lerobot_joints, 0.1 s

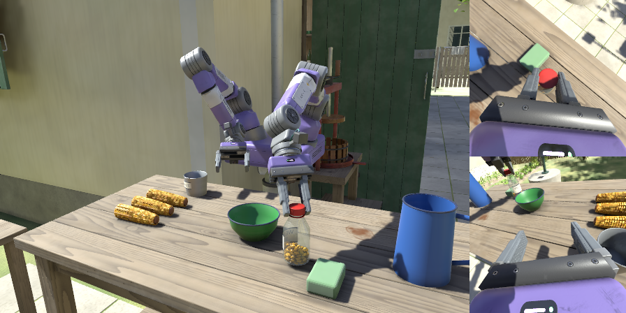R joints -8 52 8 146 0 -81 152, 427 16 902, 85 40 -34, 42 -91 0, 88. L joints 6 59 -5 53 -54 35 -126, 732 349 933, 55 36 -75, 52 -85 -2, 35. Torso joints 195. Camera 1402 572 1252, -84 -47 -27, -48 88 -4
{"right_j1.pos": -8.3, "right_j2.pos": 52.4, "right_j3.pos": 7.9, "right_j4.pos": 146.3, "right_j5.pos": -0.2, "right_j6.pos": -80.9, "right_j7.pos": 152.2, "right_grip.pos": 94, "left_j1.pos": 5.5, "left_j2.pos": 59.1, "left_j3.pos": -5.3, "left_j4.pos": 52.6, "left_j5.pos": -53.6, "left_j6.pos": 35.3, "left_j7.pos": -125.9, "left_grip.pos": 37, "t1.pos": 194.9}

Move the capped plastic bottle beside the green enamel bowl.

{"right_j1.pos": -8.3, "right_j2.pos": 52.4, "right_j3.pos": 7.9, "right_j4.pos": 146.3, "right_j5.pos": -0.3, "right_j6.pos": -81.0, "right_j7.pos": 152.2, "right_grip.pos": 94, "left_j1.pos": 5.6, "left_j2.pos": 59.8, "left_j3.pos": -5.8, "left_j4.pos": 52.7, "left_j5.pos": -54.0, "left_j6.pos": 34.4, "left_j7.pos": -125.1, "left_grip.pos": 32, "t1.pos": 195.0}
